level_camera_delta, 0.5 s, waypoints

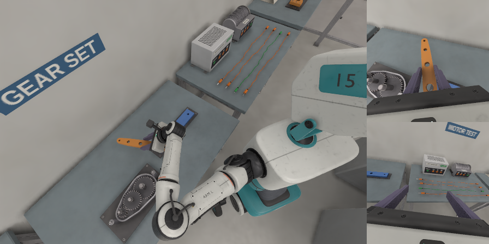R 584 559 593, -54 54 65, 73 -8 67, 128. L -198 765 313, -64 77 11, 16 0 99, 39. Base. Camera 922, -1 87 50, 100 1 0

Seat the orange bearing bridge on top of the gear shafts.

R500500500 L478500372500431500461 B500500500
